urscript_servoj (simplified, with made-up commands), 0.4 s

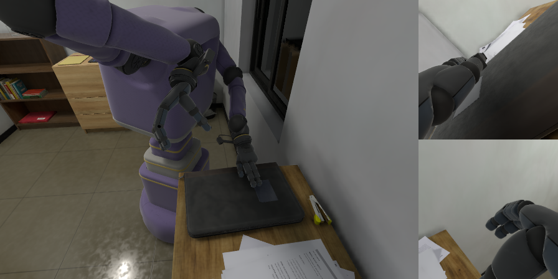R joints -18 122 22 144 -109 110 23, 370 -450 315, 58 -38 -72, -52 -85 3, 83, tips 17 -11 104, 26 92 107, 7 92 107. L joints 55 -14 -87 56 7 -25 48, 473 -248 10, 24 -32 -92, -53 75 -40, 26, tips 51 -88 63, 26 -130 85, 7 -130 85. Torso joints 310. Camera 551 -752 569, -31 73 -61, 93 38 -3
right: servoj([-0.3174, 2.1237, 0.3858, 2.5174, -1.9060, 1.9278, 0.3965])
right: rq_move(0)
right: set_thumb([0.017, -0.011, 0.104])
right: set_index([0.026, 0.092, 0.107])
right: set_middle([0.007, 0.092, 0.107])
left: servoj([0.9662, -0.2375, -1.5222, 0.9828, 0.1233, -0.4385, 0.8337])
left: rq_move(174)
left: set_thumb([0.051, -0.088, 0.063])
left: set_index([0.026, -0.130, 0.085])
left: set_middle([0.007, -0.130, 0.085])
set_torso([0.310])

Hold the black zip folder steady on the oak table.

left: servoj([0.9089, -0.2776, -1.5029, 0.8538, 0.0560, -0.3462, 0.8349])
left: rq_move(178)
left: set_thumb([0.050, -0.089, 0.063])
left: set_index([0.026, -0.129, 0.084])
left: set_middle([0.007, -0.129, 0.084])
